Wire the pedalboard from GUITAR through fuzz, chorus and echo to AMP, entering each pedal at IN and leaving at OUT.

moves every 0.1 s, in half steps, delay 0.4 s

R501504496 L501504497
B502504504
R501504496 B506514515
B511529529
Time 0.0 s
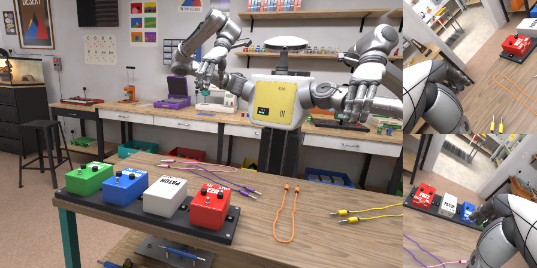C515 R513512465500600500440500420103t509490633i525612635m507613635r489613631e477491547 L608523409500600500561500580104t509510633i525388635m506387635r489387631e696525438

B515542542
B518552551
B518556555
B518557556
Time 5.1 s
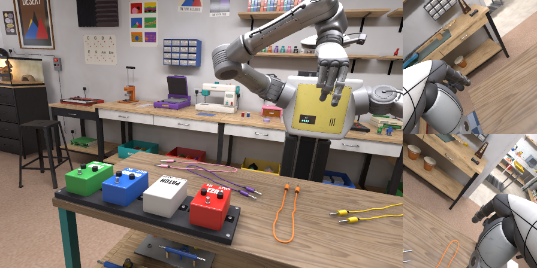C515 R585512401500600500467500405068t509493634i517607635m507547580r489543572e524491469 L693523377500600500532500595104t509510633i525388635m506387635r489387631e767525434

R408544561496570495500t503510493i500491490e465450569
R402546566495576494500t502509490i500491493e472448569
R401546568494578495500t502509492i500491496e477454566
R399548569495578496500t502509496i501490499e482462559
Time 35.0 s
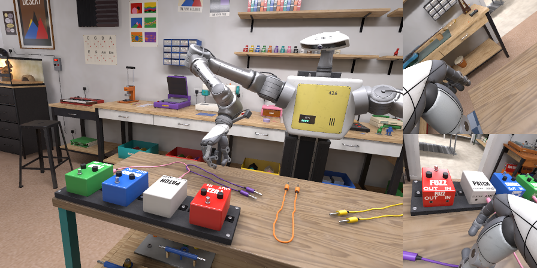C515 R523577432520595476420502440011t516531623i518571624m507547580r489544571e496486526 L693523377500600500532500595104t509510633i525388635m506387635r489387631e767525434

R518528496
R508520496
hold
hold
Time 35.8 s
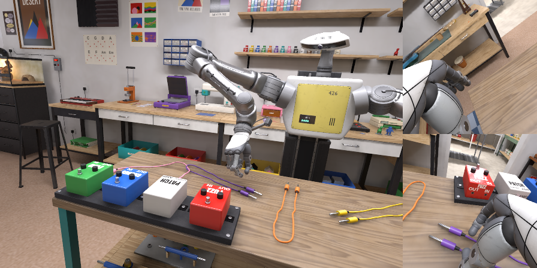C515 R541583430523595479432499426011t516531623i518571624m507547580r489544571e498488514 L693523377500600500532500595104t509510633i525388635m506387635r489387631e767525434

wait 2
R502504501
R505508496
R512514491500498500500
R521520486500496500500
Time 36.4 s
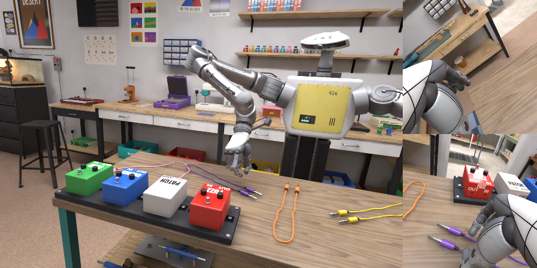C515 R541583431523595478432499426011t516531623i518571624m507547580r489544571e498488514 L693523377500600500532500595104t509510633i525388635m506387635r489387631e767525434

R526526482
R524532485500498500500
R517532491
R508528496500496500500
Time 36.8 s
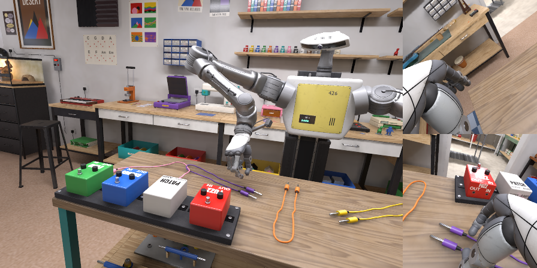C515 R542584430523595479433499426011t516531623i518571624m507547580r489544571e498489512 L693523377500600500532500595104t509510633i525388635m506387635r489387631e767525434

R503520500498494499500
R502514507498492499500
R506508509500492500500
R507506510500494500500
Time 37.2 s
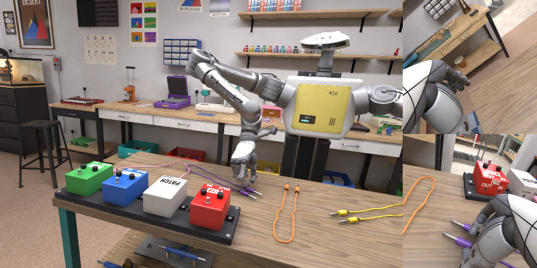C515 R547590426523595480434500425011t516531623i518571624m507547580r489544571e499493504 L693523377500600500532500595104t509510633i525388635m506387635r489387631e767525434

R508506509500494500500
R505506506i499500500
hold
R500502503
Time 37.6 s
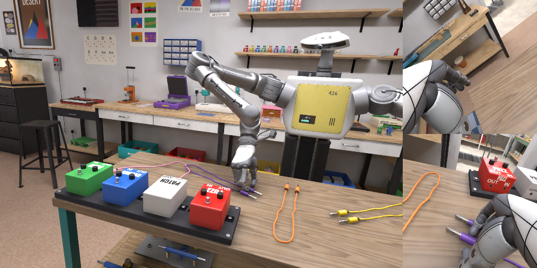C515 R548593427524595481438500421011t516531623i518571624m507547580r489544571e499495504 L693523377500600500532500595104t509510633i525388635m506387635r489387631e767525434

Rt500503500i500498500
Rt501506500i501495500
Ri501495500
Rt501506500i501495500
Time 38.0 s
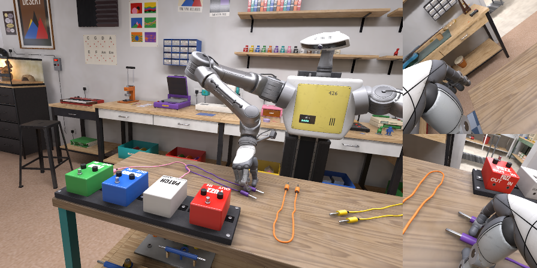C515 R549594428525595481440500420011t516531623i518571624m507547580r489544571e499496504 L693523377500600500532500595104t509510633i525388635m506387635r489387631e767525434

Rt501506500i500495500
Rt501506500i500495500
Rt501505498i501495498
Rt502516492i504483490m500500497r500500498
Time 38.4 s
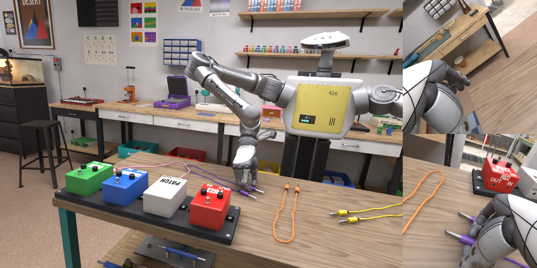C515 R549593428525595481440500420005t517536623i519567624m507547580r489544571e499496504 L693523377500600500532500595104t509510633i525388635m506387635r489387631e767525434

Rt503527485i506474482r500500497
Rt504530484i504472480m500500496r500500497
Rt504530483i503473481m500500497r500500497
Rt504530484i505473482m500500497r500500497
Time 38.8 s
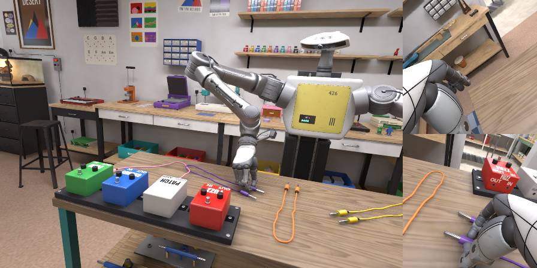C515 R549593428525595481440500420000t518540623i519564625m507547580r489544571e499495504 L693523377500600500532500595104t509510633i525388635m506387635r489387631e767525434

Rt503529485i505475484m500500497r500500497
Rt503524489i504479488m500500497r500501497
Rt502518492i503484492m500500497r500501497
Rt501514494i502487494m500500497r500501497
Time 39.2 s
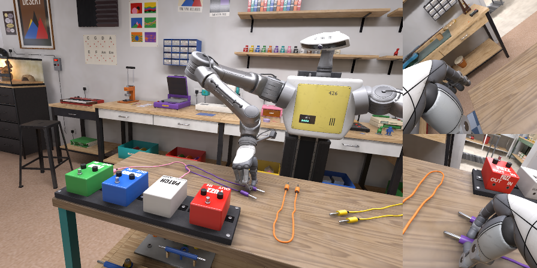C515 R549593428525595481440500420000t518541622i519562623m507547575r489544568e499496504 L693523377500600500532500595104t509510633i525388635m506387635r489387631e767525434

Rt501514493i501486493m500500497r500501497
Rt502515493m500501497
Rt502516493r500501499
Rt502517492i503485492m500501499r500501499
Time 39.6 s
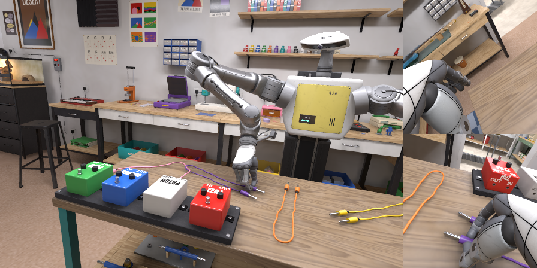C515 R549593428525595481440500420000t518541623i520563624m507547572r489545563e499496504 L693523377500600500532500595104t509510633i525388635m506387635r489387631e767525434

Rt502517492i503484492
Rt502518491i503484491
Rt502518491
Rt502519491i503483491
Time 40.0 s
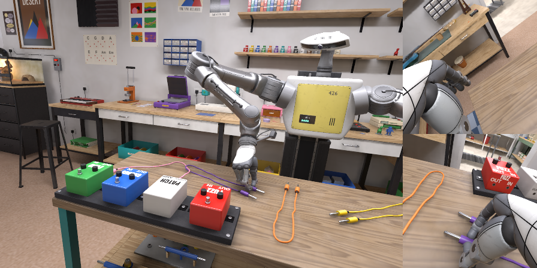C515 R549593428525595481440500420000t518541623i519563624m507548568r489546560e499496504 L693523377500600500532500595104t509510633i525388635m506387635r489387631e767525434

R500494503t502519491
R500484503t502519491e505478504
R499462502t502520491i502482490
R496438502500504500500t502520490i502481489
R485434503499512502500t502521490
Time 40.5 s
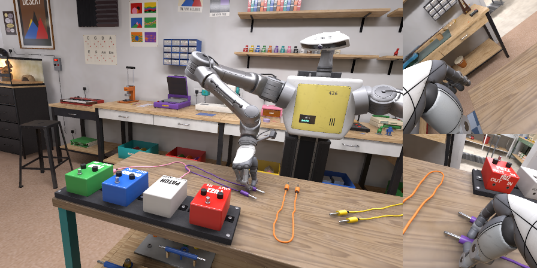C515 R549593428525595481440500420000t518541623i519563623m507548568r489546560e499496504 L693523377500600500532500595104t509510633i525388635m506387635r489387631e767525434

R470448503498524503500t503523488i504479487
R449472501495538504500t503526486i505476485
R431490498494552505500t504529484i506474483e502494497
R418500498495562506500t504530482i506472481e506498482
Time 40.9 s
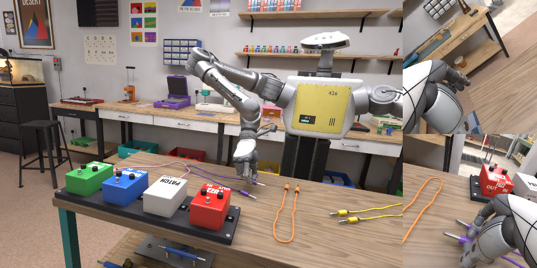C515 R548585428525595481439500420000t518541623i520563624m507548568r489546560e499490507 L693523377500600500532500595104t509510633i525388635m506387635r489387631e767525434

R414502497496566509500t504530482e509500472
R413504499496568509500t504530482
R411502498497570510500t504530483
R412502496499570512500t504530483
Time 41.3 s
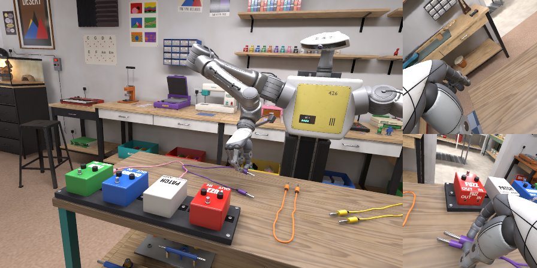C515 R538578427516595472421496439000t518541623i519563623m507548568r489546560e499487510 L693523377500600500532500595104t509510633i525388635m506387635r489387631e767525434

R412504496500568513500t504530483
R420506497500562510500t504530483
R432506496501552508500t504530483
R448518488502538507500t504530483
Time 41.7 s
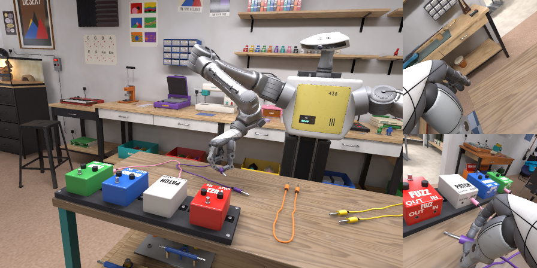C515 R519578426496594466402490483000t518541622i519563623m507548568r489546560e501489505 L693523377500600500532500595104t509510633i525388635m506387635r489387631e767525434

R464534478501522506500t504530482
R478536476500510503500t504530482
R489528482t504530483
R496516489t504530483
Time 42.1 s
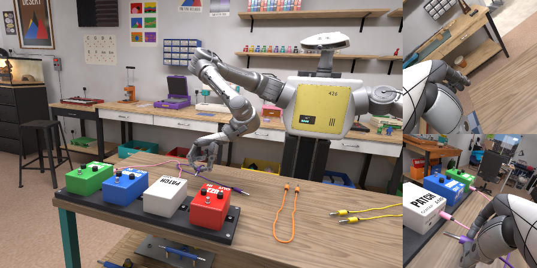C515 R501578425476593473405483527000t518541622i519563623m507548568r489546560e503493496 L693523377500600500532500595104t509510633i525388635m506387635r489387631e767525434

Rt504530483
Rt504530483
Rt504530483
Rt504530483
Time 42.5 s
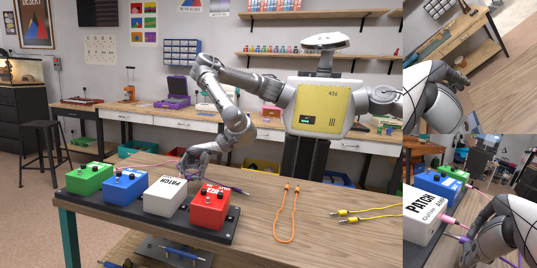C515 R495584421471593477409481537000t518541622i519563623m507548568r489546560e505498489 L693523377500600500532500595104t509510633i525388635m506387635r489387631e767525434

Rt504531483
R500502500499500502500t504531483
R497502498497500500500t504530483
R496504495497498500500t504530482
R496502495t504530482
